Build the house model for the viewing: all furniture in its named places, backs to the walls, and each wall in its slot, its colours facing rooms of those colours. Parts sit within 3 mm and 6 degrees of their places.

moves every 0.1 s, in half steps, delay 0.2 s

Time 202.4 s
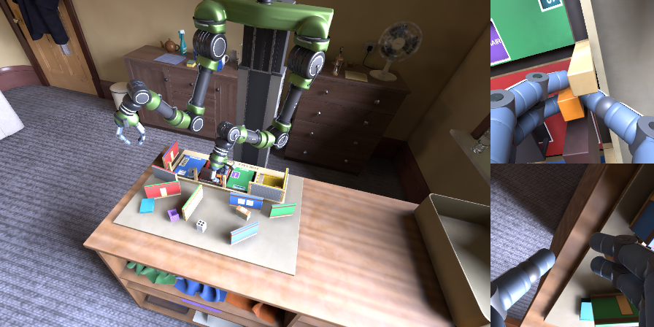C543 R388661447500600500595500531029t500476646i512523646m488523647e442665502 L484690426504600506443507418008t500514645i512491646m488488646e553670487

L503504500495502504500
L501506502
L503508500
L501512502
L501512502
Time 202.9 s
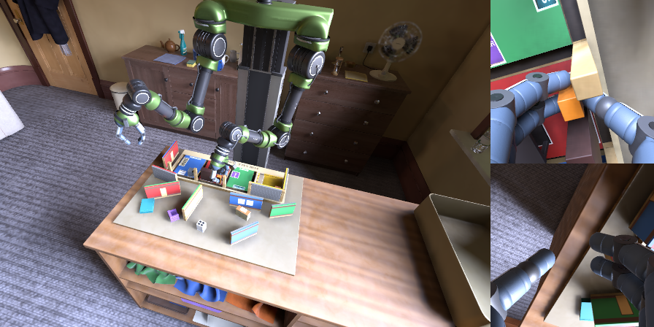C543 R388661447500600500595500531029t500476646i512523646m488523647e442665502 L484691426500600502441502419008t500514645i512491646m488488646e555671489

L501510502
hold
hold
Lt500493498i500502500m500510497
Lt500492497i500503499m500511496
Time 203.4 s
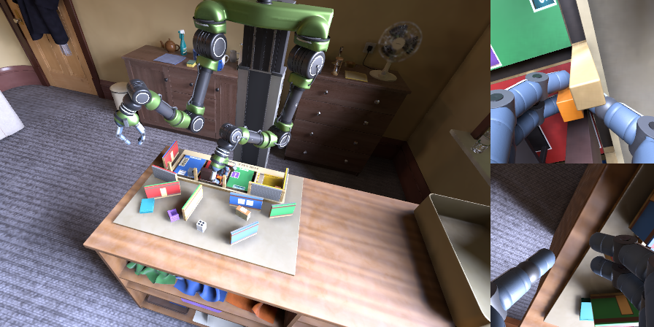C543 R388661447500600500595500531029t500476646i512523646m488523647e442665502 L484693426500600502441502419008t500514644i512490646m488488646e556671490

Lm500512496
Lt500496499i500501500m500506498
Lt500501500i500499500m500501500
Lt500502500i500498500m500499500
Lt500503500i500496500m500497500
Lt500504500i500495500m500496500
Lt500505500i500491500m500495499
Lt500504501m500496500
Li500494501
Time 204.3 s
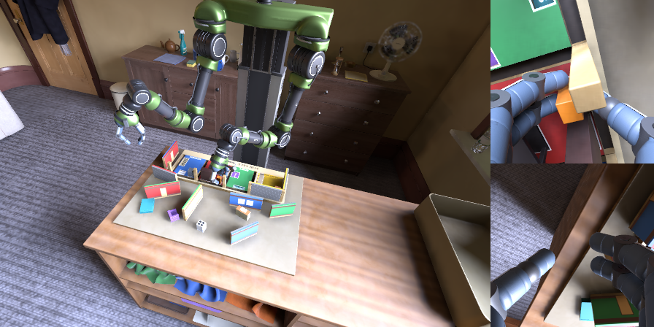C543 R388661447500600500595500531029t500476646i512523646m488523647e442665502 L484693426500600502441502419015t500517644i512487646m488484646e556671490

L503486500m500498501
L503462500
L500430497500498503500t500509500i500491500m500491500
L496398495500496503500t500512500i500488500m500487500
L479386476501482504500t500511500i500489500
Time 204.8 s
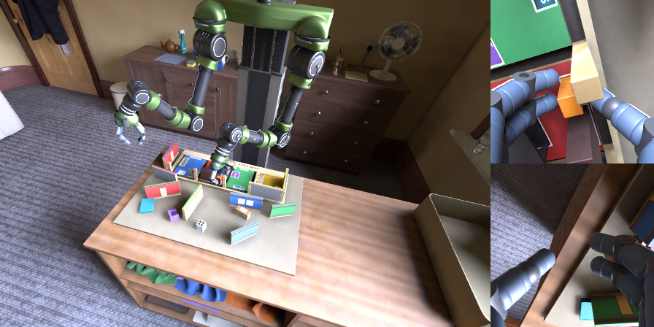C543 R388661447500600500595500531029t500476646i512523646m488523647e442665502 L485690426500600502441502419024t500521645i512480647m488480647e556671489

L454396447504464505500
L429420416505444506500
L412448396505428509500
L403466386504418510500
L400478383502410511500
